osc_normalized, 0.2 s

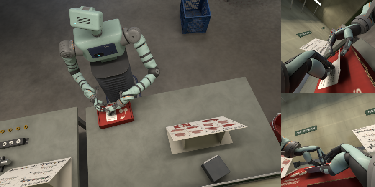R 447 -84 899, 55 80 -24, 77 -37 53, 20, tips 13 21 105, 17 54 105, 4 54 105. L 491 -57 881, 15 -40 -90, -32 85 -43, 0, tips 10 -38 101, 21 -41 105, 3 -43 105. Base. Camera 987 169 2096, -44 1 -90, 22 97 -9

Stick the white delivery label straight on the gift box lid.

[-0.016, -0.001, 0.009, 0.000, 0.000, 0.000, 0.59, 0.003, 0.006, 0.003, 0.000, 0.000, 0.000, 0.000, 0.000, 0.000, 0.000, 0.000, 0.000, 0.000, 0.000, 0.000, 1.00, 0.000, 0.000, 0.000, -0.007, 0.002, 0.000, 0.000, 0.000, 0.000, 0.000, 0.000, 0.000]
